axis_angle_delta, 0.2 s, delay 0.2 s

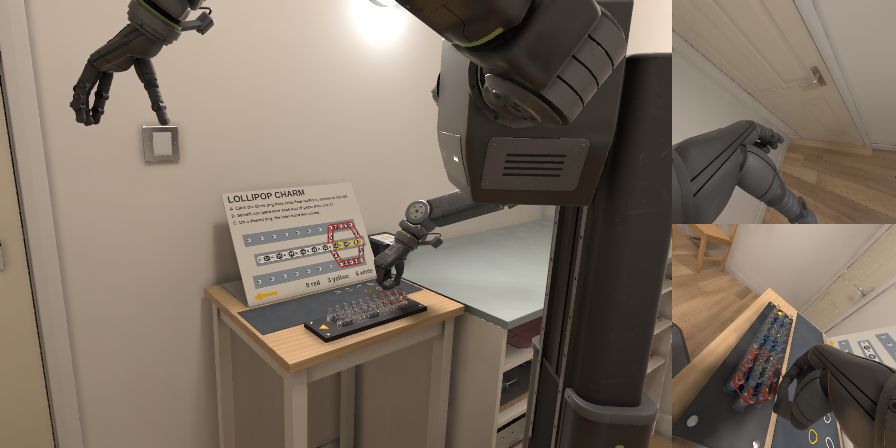R 186 -408 43, -1 0 -100, 88 47 -1, 0, tips 14 36 92, 16 44 93, 5 38 53, -8 36 47, -18 35 42. L 569 71 461, 0 0 -100, -100 0 0, 81, tips 13 10 103, 18 -89 104, 3 -89 105, -11 -90 102, -24 -88 86. Base. Camera 238 682 466, 7 -97 -23, -100 -8 1

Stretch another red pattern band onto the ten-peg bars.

right position: -0.1 0.5 -0.4; rotation: 0.00 0.00 -1.00 8.2; thumb: 0.1 0.7 -0.4; index: 0.1 -0.8 -0.5; middle: 0.0 0.0 0.0; ring: 0.0 0.0 0.0; little: 0.1 -0.1 0.1
left rotation: 0.92 0.39 -0.06 0.1
base: 0.0 0.0 0.0
